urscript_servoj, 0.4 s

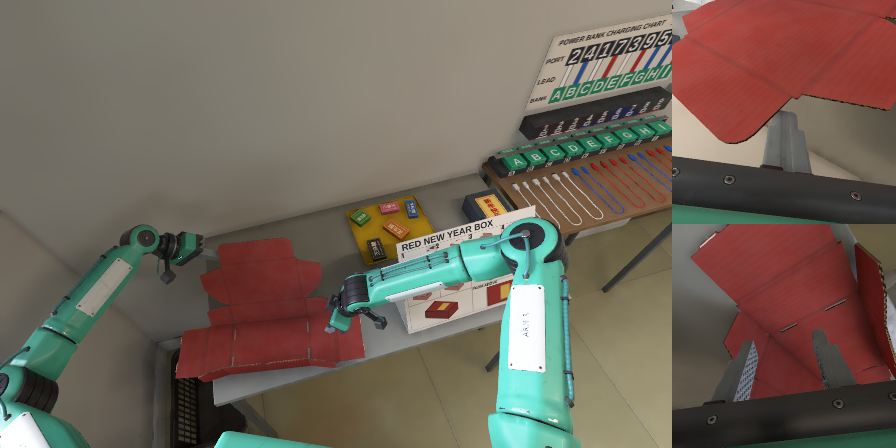R joints 98 26 -125 110 76 -38 24, 535 -33 914, 16 34 -93, -91 42 0, 52. L joints 75 51 -77 77 116 -62 13, 715 268 1030, 18 -66 -73, 12 75 -65, 0. Torso joints 700. Base. Camera 101 -42 1872, 63 -3 -78, -12 -99 -5
servoj([1.7191, 0.4617, -2.1734, 1.9160, 1.3312, -0.6587, 0.4108]) # right
rq_move(136) # right
servoj([1.3111, 0.8818, -1.3512, 1.3451, 2.0274, -1.0901, 0.2324]) # left
rq_move(255) # left
set_torso([0.700])
set_base([0.000, 0.000, 0.0000])

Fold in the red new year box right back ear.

servoj([1.5897, 0.4363, -2.0813, 1.5772, 1.7862, -0.7320, -0.5095]) # right
rq_move(129) # right
servoj([1.3108, 0.8826, -1.3512, 1.3463, 2.0276, -1.0898, 0.2325]) # left
set_base([0.000, 0.000, -0.0002])
